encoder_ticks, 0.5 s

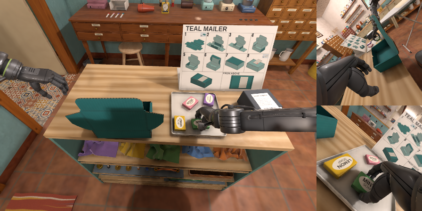R joints 90 55 -122 123 26 -51 95, 476 -175 847, 4 11 -99, 100 7 5, 42, tips 12 10 105, 20 64 105, 5 64 105, -8 34 54, -18 33 49. L joints 86 73 -88 81 132 -72 -74, 503 363 992, 4 -13 -99, -27 95 -14, 41, tips 13 -13 104, 18 -67 105, 4 -67 105, -11 -67 102, -23 -68 91. Torso joints 709. Base. Head 0 50. Camera 130 1 1375, 64 0 -77, 0 -100 0
3076,2679,660,3445,2340,1465,3132,42,12,10,105,20,64,105,5,64,105,-8,34,54,-18,33,49,3031,2876,1048,2969,3549,1226,1208,41,13,-13,104,18,-67,105,4,-67,105,-11,-67,102,-23,-68,91,709,0,0,2048,2047,2617

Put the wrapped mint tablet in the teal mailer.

3172,2701,658,3479,2457,1506,3012,26,14,29,101,19,55,104,5,54,103,-8,34,50,-17,33,45,3029,2876,1048,2970,3549,1227,1207,42,13,-12,105,17,-67,105,4,-67,105,-11,-67,102,-23,-68,92,710,0,0,2048,2047,2617
